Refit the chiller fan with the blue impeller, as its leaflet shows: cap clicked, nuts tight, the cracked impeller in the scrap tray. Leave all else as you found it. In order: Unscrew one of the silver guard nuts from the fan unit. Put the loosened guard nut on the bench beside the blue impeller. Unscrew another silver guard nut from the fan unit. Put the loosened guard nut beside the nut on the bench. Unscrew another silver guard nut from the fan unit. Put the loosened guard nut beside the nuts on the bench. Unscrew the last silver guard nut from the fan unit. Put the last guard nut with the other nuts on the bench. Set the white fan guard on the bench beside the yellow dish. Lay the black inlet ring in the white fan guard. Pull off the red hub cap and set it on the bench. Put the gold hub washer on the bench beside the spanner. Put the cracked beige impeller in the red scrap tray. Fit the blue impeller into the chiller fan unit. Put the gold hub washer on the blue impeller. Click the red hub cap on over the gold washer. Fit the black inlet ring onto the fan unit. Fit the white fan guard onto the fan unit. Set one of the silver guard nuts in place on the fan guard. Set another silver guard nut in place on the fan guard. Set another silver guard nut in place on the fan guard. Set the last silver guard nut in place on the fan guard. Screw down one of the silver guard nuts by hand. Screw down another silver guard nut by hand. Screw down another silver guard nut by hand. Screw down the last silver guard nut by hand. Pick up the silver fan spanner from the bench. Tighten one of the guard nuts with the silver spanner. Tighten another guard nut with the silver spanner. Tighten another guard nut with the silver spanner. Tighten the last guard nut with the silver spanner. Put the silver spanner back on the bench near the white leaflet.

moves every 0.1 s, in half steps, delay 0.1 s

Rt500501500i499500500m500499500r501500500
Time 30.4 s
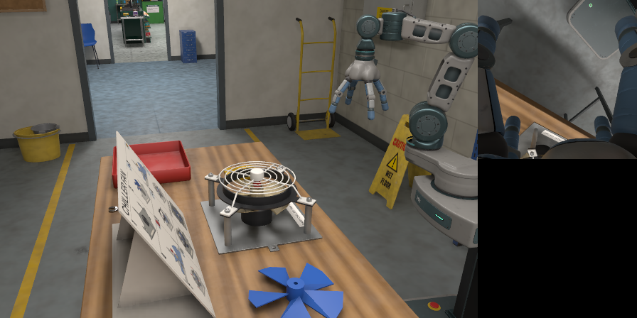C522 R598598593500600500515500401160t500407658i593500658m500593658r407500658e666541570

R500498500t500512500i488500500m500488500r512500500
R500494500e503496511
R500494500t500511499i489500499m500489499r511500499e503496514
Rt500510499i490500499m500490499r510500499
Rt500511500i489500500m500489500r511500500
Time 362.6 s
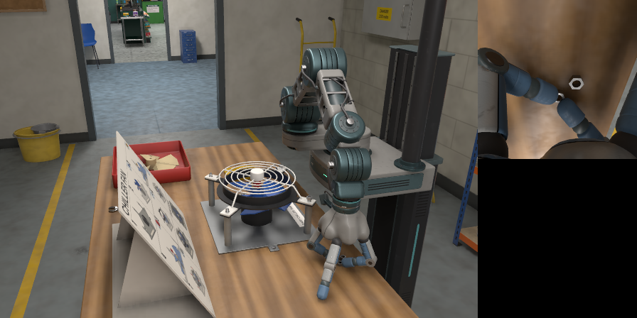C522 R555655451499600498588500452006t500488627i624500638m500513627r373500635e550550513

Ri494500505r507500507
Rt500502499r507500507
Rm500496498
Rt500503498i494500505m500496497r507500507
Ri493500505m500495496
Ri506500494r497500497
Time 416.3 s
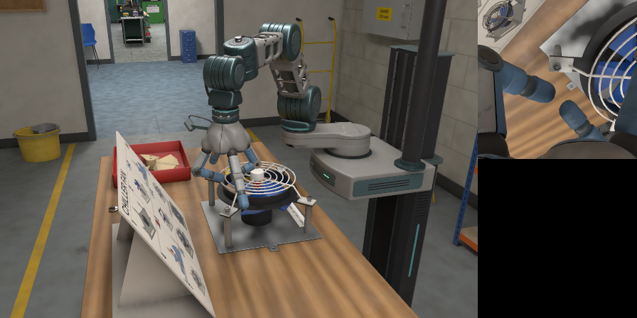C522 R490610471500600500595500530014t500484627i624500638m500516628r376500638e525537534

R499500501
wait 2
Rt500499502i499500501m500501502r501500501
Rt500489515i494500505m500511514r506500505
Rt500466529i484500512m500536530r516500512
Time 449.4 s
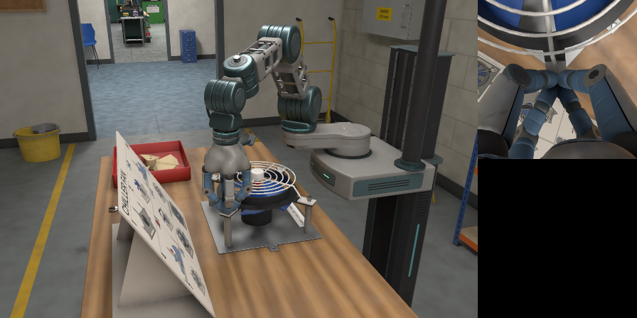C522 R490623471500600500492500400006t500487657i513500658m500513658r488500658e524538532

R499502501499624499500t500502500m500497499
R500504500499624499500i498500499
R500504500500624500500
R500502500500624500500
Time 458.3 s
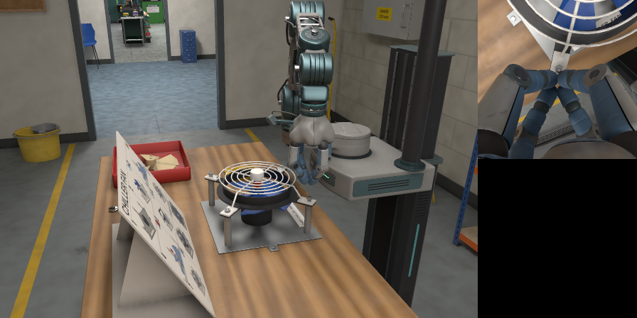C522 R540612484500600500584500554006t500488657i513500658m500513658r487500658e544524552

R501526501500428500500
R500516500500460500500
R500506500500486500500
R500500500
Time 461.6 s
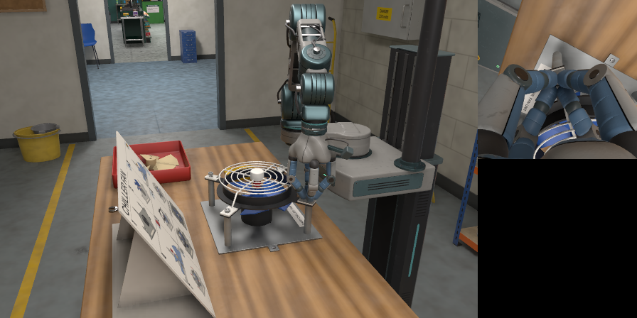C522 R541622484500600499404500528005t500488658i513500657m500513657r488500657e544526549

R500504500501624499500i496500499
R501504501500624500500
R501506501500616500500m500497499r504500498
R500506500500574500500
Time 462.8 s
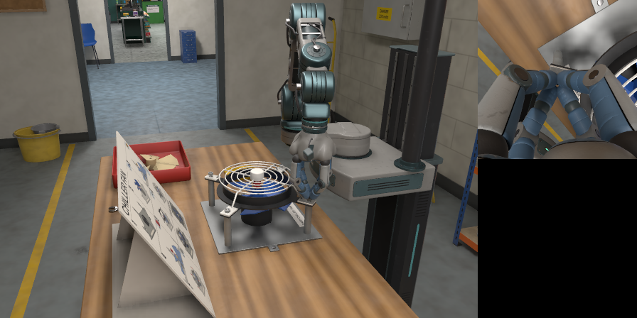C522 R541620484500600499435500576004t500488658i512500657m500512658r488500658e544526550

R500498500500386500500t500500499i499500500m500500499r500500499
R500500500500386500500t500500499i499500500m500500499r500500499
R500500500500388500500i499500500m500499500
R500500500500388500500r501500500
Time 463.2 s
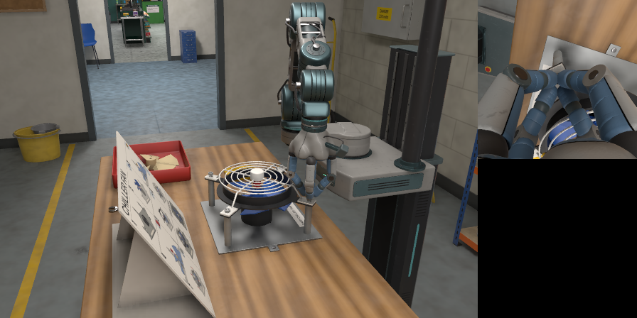C522 R541620484500600500400500503006t500487657i512500658m500513657r487500657e544525550

R500500500500386500500t500501500m500499500r501500500
R500500500500386500500i500500499e499506501
R500500500500388500500
R501500501499388501500
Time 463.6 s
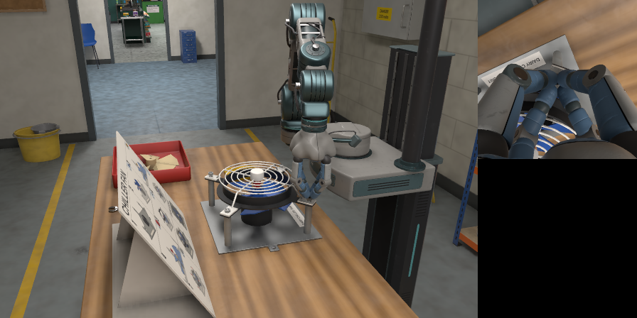C522 R541620484501600500424500435006t500488657i513500658m500513658r487500658e544526550

R501500499499388501500
R500500500501386501500i499500500
R499500501501386501500
R500500500500388500500
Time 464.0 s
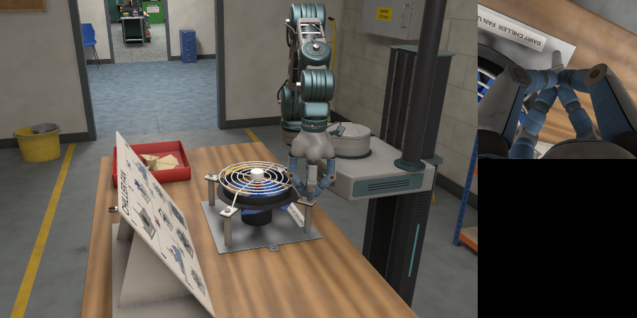C522 R541620484500600500508500400006t500488657i513500658m500513658r487500658e544526550

R500500500500388500500
R500500500500388500500
R500500500499388501500
R500500500499386501500
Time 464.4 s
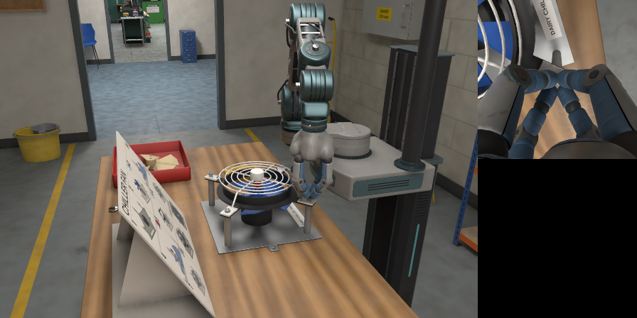C522 R541620484500600499579499438006t500488657i513500658m500513658r487500658e544526550

R500500500501386501500
R500500500501388501500
R500500500500388500500
R501500501499388501500
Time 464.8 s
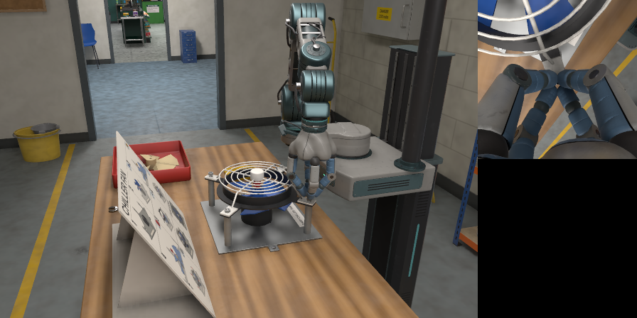C522 R541620484500600500599500517006t500488657i513500658m500513658r487500658e544526550

R500500500499388501500
R500500500500386500500
R500500500500386500500
R500500500500394500500
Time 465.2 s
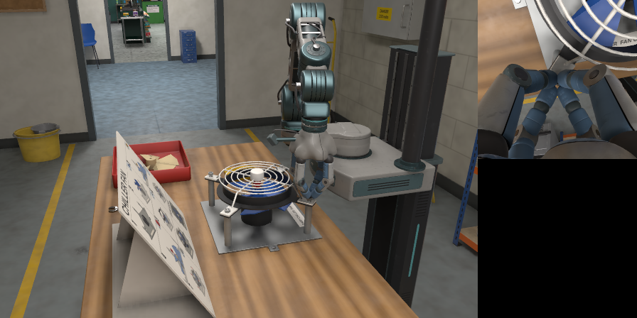C522 R541620484500600500554500584006t500488657i513500658m500513658r487500658e544525550

R500510500500434500500
R500518500500484500500
R500514500500546500500e499506499
R501506501500596500500e499508501
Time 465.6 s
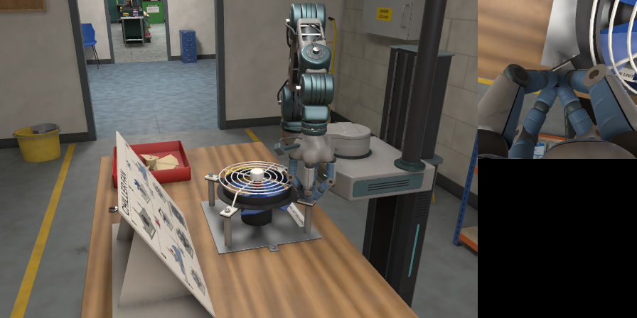C522 R541622484500600500540500592006t500488657i513500658m500513658r487500658e544526549

R501506501500618500500
R500506500500624500500
R501506501500624500500i498500499
R501506501501624499500
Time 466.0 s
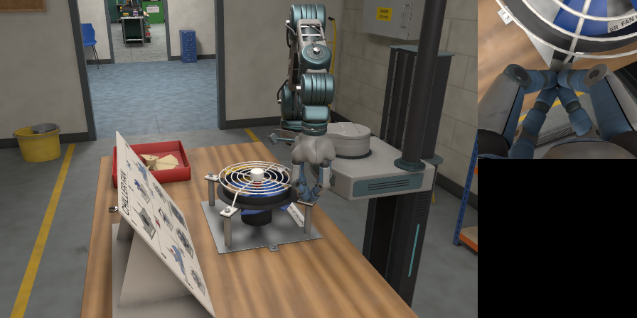C522 R541622484500600499592501539006t500488657i513500658m500513658r487500658e544526549

R501506501501624499500
R500506500501624499500t500501500i498500499
R501506501500624500500m500498499r502500499
R501506501500624500500i497500499
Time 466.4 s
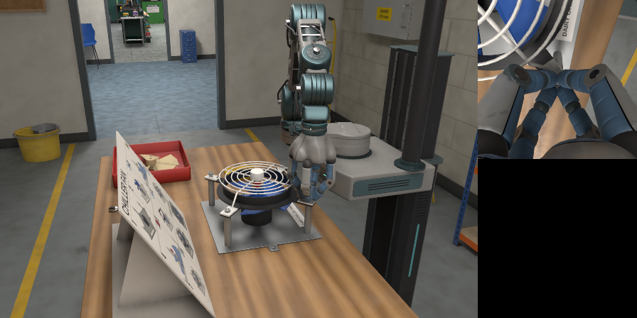C522 R541622484500600500588500452006t500487658i513500658m500513658r487500658e544526549

R501506501500624497500
R500506500500624497500r503500499
R500506500501622499500e497506500
R501506501501622499500
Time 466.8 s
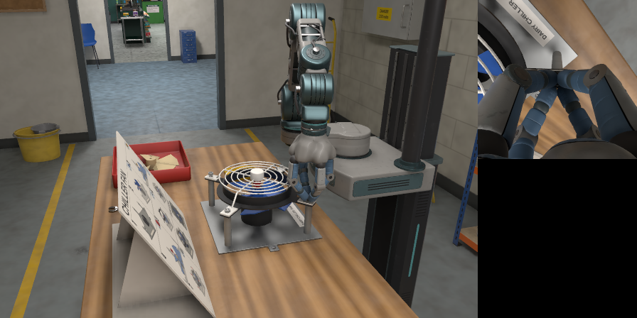C522 R541622484500600499517499401006t500487658i513500658m500512657r487500658e544526549

R501504501500624500500
R500506500500624500500t500502500i497500499r504500499
R501506501501624499500
R501506501500624497500t500502499
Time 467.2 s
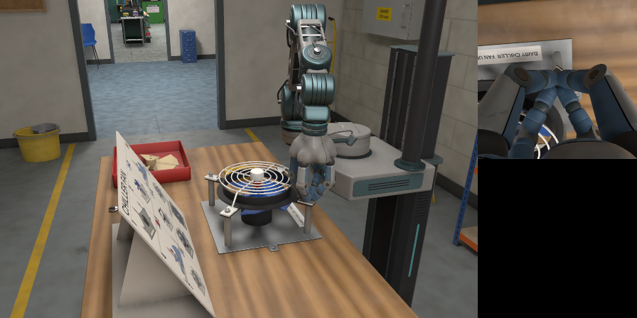C522 R541622484500600500426500433006t500488658i513500658m500513658r487500658e544526549

R500506500499624499500r504500498
R500506500500624500500
R500506500500624500500m500497500
R500506500501624499500m500497499r504500498
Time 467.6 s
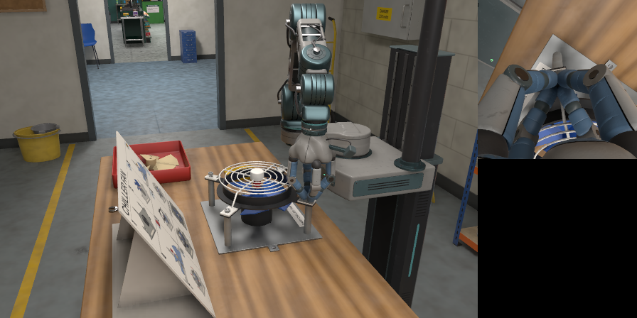C522 R541622484500600499401500517005t500488658i513500658m500513658r487500658e544526549

R500506500500624500500i496500499m500497499e499506501
R501506501500624500500
R501506501499624499500i496500498
R500506500500614497500r504500498
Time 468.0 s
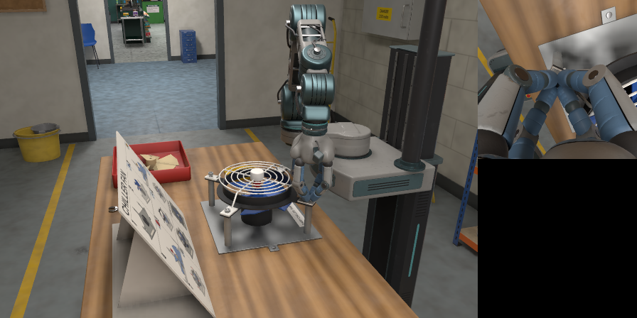C522 R541622484500600499452501588005t500488658i513500658m500512658r488500658e544527550

R501506501501574499500
hold
Rt500501499r504500498
Ri495500498
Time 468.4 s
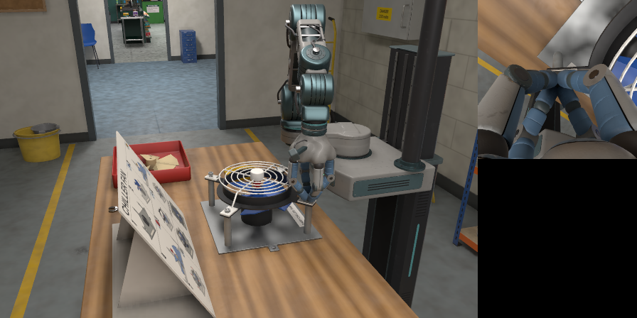C522 R541622484500600499482501598005t500488658i513500658m500512658r488500657e544526549

hold
R500500500500476500500m500497498r504500498
R500490500500432500500
R501486501500400500500
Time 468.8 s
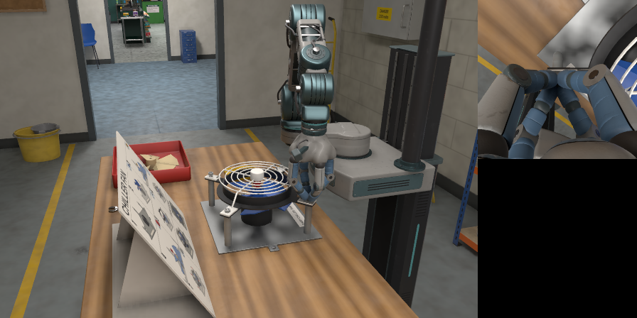C522 R541622484500600500460500592005t500488657i512500657m500512657r488500657e544526550

R501492501500390500500t500501500i498500499m500499500r501500500
R500498500500388500500t500500501i500500499m500500501r500500501
R499500499500386500500i501500500
R500500500500386500500
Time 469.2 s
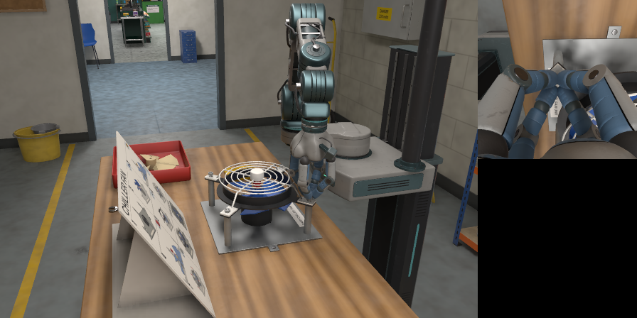C522 R541621484500600500410501543006t500488658i512500657m500513658r488500658e544526550

R500500500499388501500t500501499m500499499r501500499
R500500500499388501500i499500500
R500500500500386500500
R500500500501386501500
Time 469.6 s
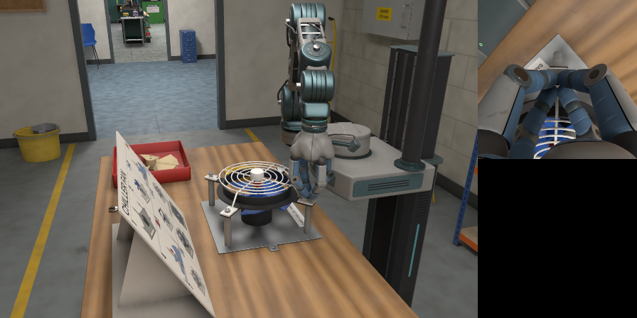C522 R541621484500600499408500462006t500488658i513500658m500513658r488500658e544526550

R500500500501388501500
R500500500500388500500
R500500500500388500500
R500500500500388500500
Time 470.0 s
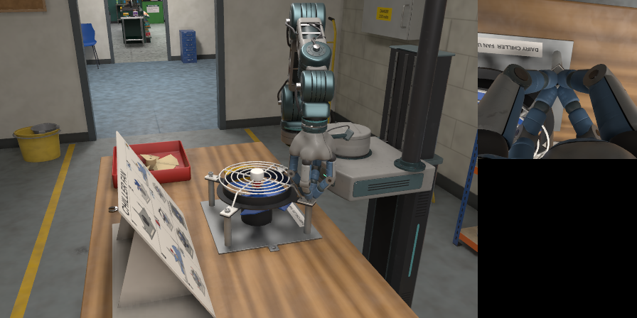C522 R541621484500600500466500406006t500488658i513500658m500513658r488500658e544526550

R500500500500386500500
R500500500500386500500
R500500500499388501500
R500500500499388501500
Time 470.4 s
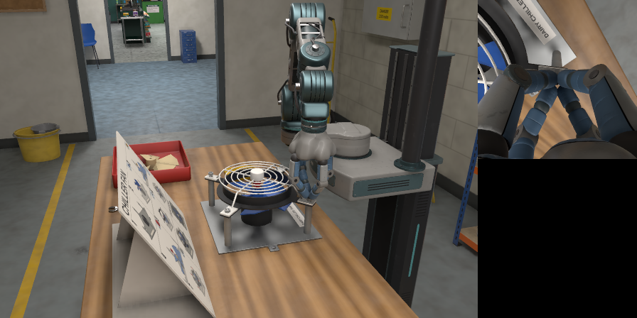C522 R541621484500600499556499417006t500488658i513500658m500513658r488500658e544526550

R501500501501386501500
R500500500501386501500
R500500500500388500500
R500500500499388501500e499506504
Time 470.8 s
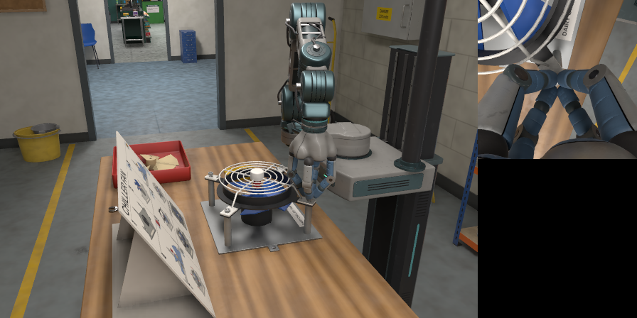C522 R541621484500600500597500476006t500488658i513500658m500513658r488500658e544525550

R499500501499388501500
R501498501500388500500
R500500500500388500500
R500500500499386501500
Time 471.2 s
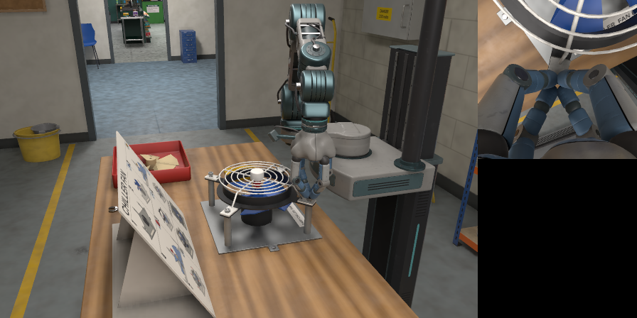C522 R541621484500600500577500564006t500488658i513500658m500513658r488500658e544526550

R499500501499386501500
R500506500500412500500
R500516500500456500500
R500516500500516500500
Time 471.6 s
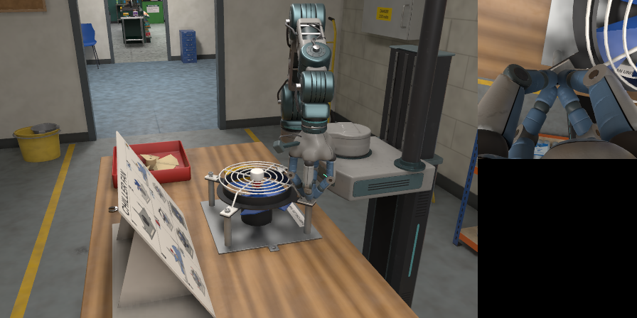C522 R541622484500600500527500596006t500488658i513500658m500513658r488500658e544526550

R500508500500574500500
R500506500500610500500
R501506501500622500500
R501506501501624499500
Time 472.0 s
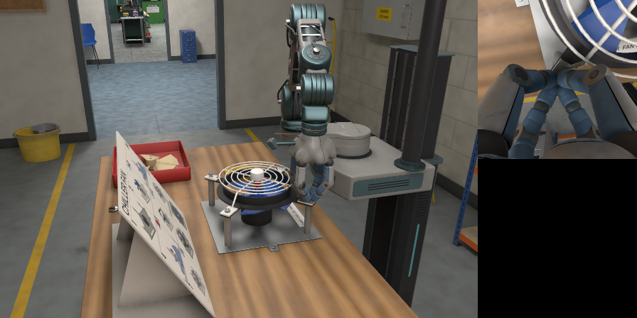C522 R541622484500600499574501567006t500488657i513500658m500513658r487500658e544526549

R500506500501624499500
R500506500501624499500t500501500i499500499e497508500
R501506501500624500500
R501506501500624500500i498500499m500498499
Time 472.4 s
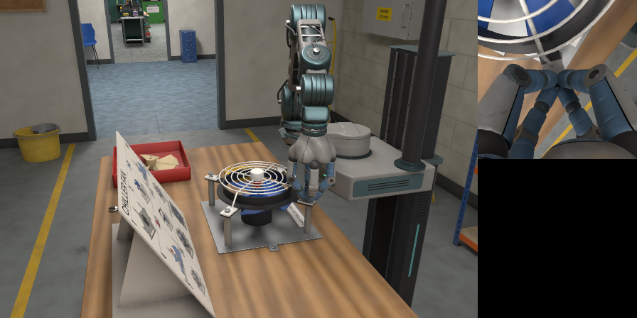C522 R541623484500600499596500473006t500487658i513500657m500513658r487500658e544527550

R501506501501624499500
R501506501500624497500
R501506501500624497500t500502499r502500499
R500506500501624499500
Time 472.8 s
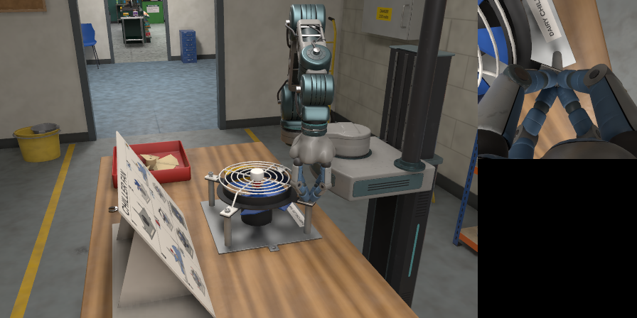C522 R541623484500600499539499408006t500487658i512500657m500513657r487500658e544526550

R500506500501624499500
R501504501500624500500i498500500
R501504501500624500500
R500506500501624499500t500502499m500497500r503500499
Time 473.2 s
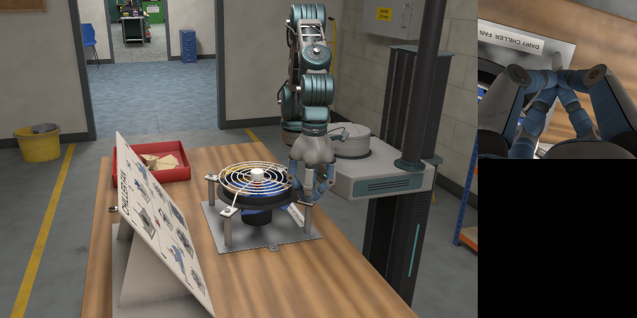C522 R541623484499600499452499412006t500487658i512500658m500513657r487500658e544526549

R500506500500624497500
R501506501499624499500e497506500
R501506501500624500500t500503499i498500499m500497499
R501506501501624499500
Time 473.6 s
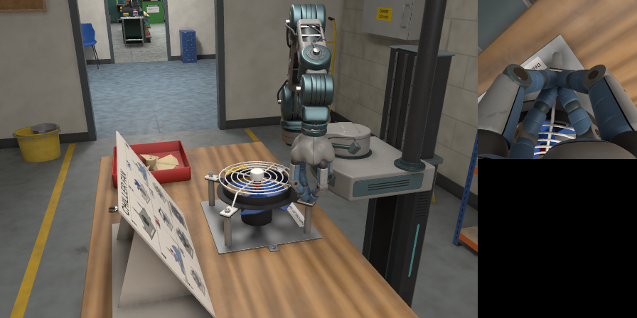C522 R541623484500600499401500483006t500488658i512500658m500513659r487500658e544526549

R500506500501624499500m500496498
R501506501500624500500r504500498
R501506501500624500500
R501506501499624499500m500496498
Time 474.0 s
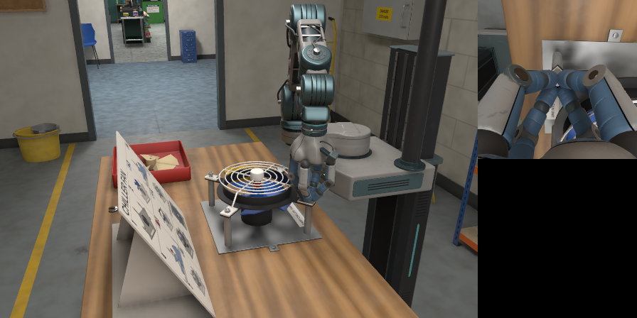C522 R541623484500600500426500567006t500488658i512500658m500513658r488500658e544526549

R501506501499624499500
R501506501501596499500m500496497
R500506500501548499500
hold
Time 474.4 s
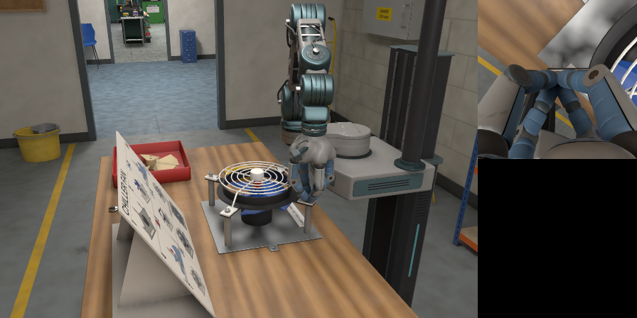C522 R541623484500600499481501598006t500488658i512500658m500513657r488500657e544526549

R501506501500504500500i497500498m500495498
hold
hold
R500496500501454501500
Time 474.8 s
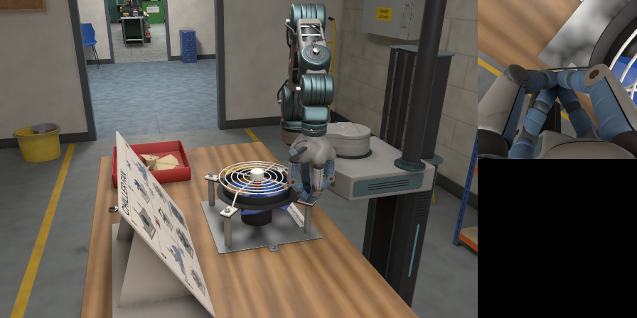C522 R541623484500600499483501598005t500488658i513500657m500512657r488500657e544526549

R500486500501408501500r503500499e500502508
R500488500500388500500t500501499i498500499m500497499r501500500e499504507
R500494503500388500500i499500500m500499500r501500500e499502504
R500498500500388500500t500499500m500500501r500500499
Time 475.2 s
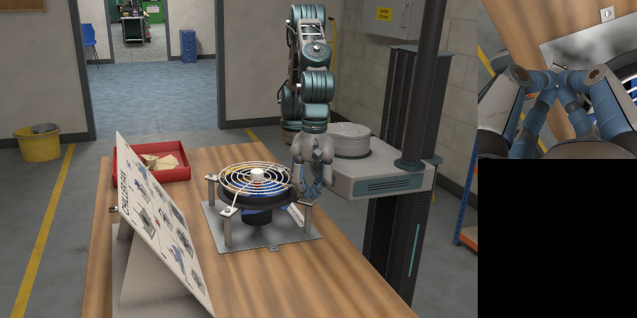C522 R541621484500600499427500569004t500488657i512500657m500512657r488500658e544526550

R501500499500386500500i499500500r500500499
R500500500500386500500i499500500
R500500500500388500500t500501500m500500499r501500500
R500500500500388500500
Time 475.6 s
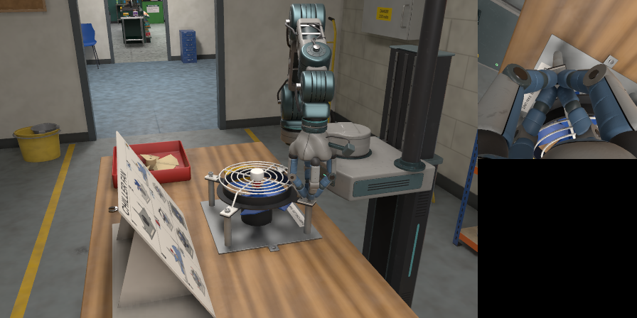C522 R541621484500600499402500482006t500487658i513500658m500513658r487500657e544526550

R500500500500388500500r501500500
R500500500500386500500
R500500500501386501500m500499500
R500500500500388503500
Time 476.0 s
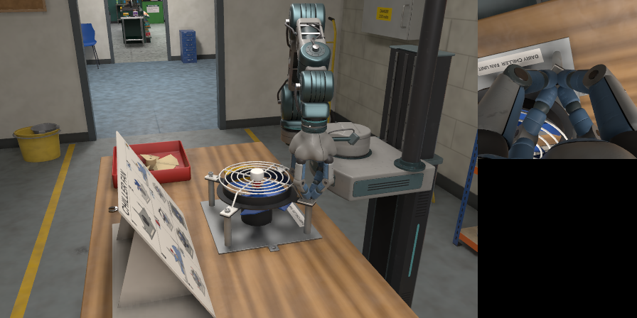C522 R541621484500600499439500421006t500487658i513500658m500513658r487500658e544526550

R500500500500388500500
R500500500500386500500
R500500500500386500500
R500500500500388500500
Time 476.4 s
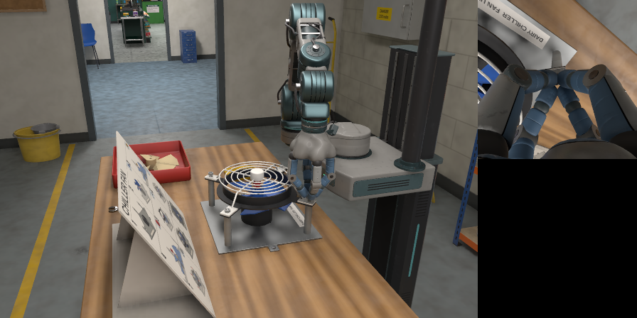C522 R541621484500600500528500404006t500487658i513500658m500513658r487500658e544526550

R500500500499388501500
R500500500499388501500
R500500500501388501500
R500500500501388501500
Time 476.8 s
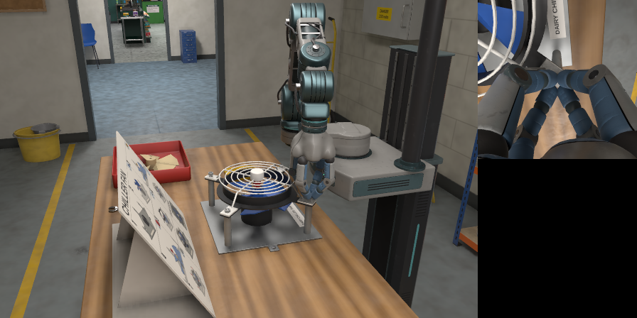C522 R541621484500600499585499447006t500487658i513500658m500513658r487500658e544526550

R500500500500386500500
R501500501499386501500
R500500500499388501500
R500500500500388500500
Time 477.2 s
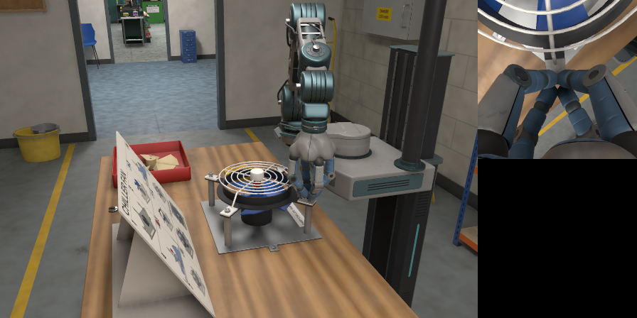C522 R541621484500600500596500527006t500487658i513500658m500513658r487500658e544526550

R500500500500386500500e497506503
R500500500500386500500
R500500503499396501500
R500510500499434501500
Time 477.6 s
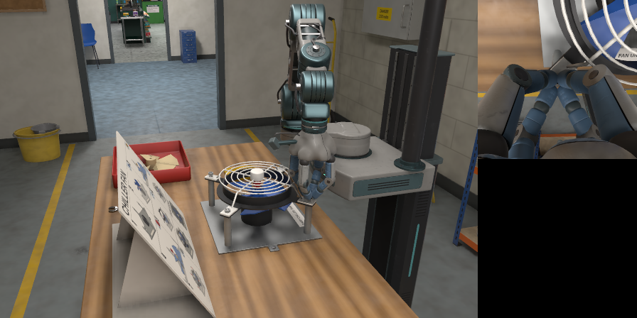C522 R541621484500600500537500593006t500487658i513500658m500513658r487500658e544526550

R500518500500484500500
R500514500500546500500
R500506500500594500500
R500506500500618500500
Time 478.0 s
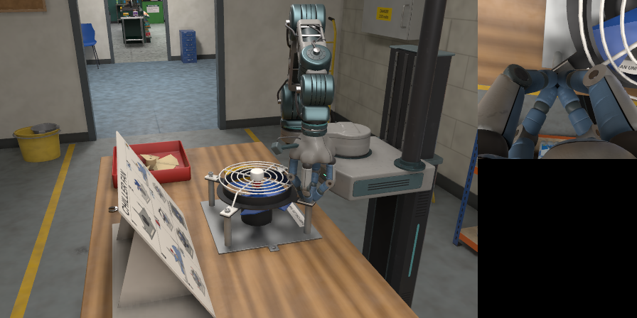C522 R541623484500600499557501582006t500487658i513500658m500513658r487500658e544526549

R500506500501624499500m500499499
R500506500501624499500
R500506500500624500500i499500499m500498499
R501506501500624500500
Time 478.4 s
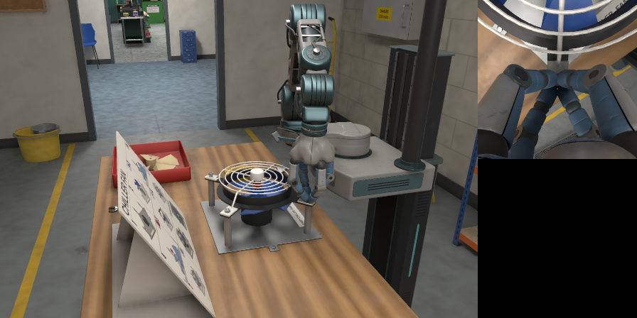C522 R541623484500600500600500506006t500487658i513500658m500513658r487500658e544526549

R501506501500624497500e497504503
R500506500500624497500i498500499r502500499
R501506501501624499500t500502499
R501506501501624499500
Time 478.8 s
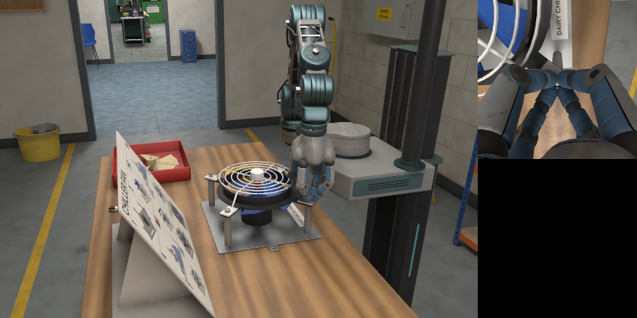C522 R541623484500600499567500426006t500487658i513500657m500513658r487500658e544526549

R501506501500624500500m500498499
R501506501500624500500t500502499i498500500
R501506501501624499500
R501506501500624497500m500497499r503500500
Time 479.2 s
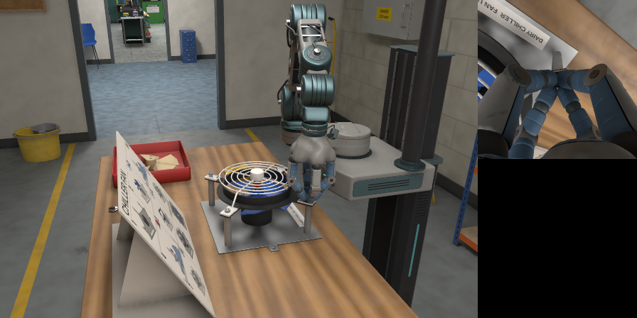C522 R541623484500600500483499401006t500488657i512500658m500513658r487500658e544526549

R501506501500624497500e497506500
R501506501501624499500r503500499
R501506501500622500500
R500506500500622500500t500502499i498500499
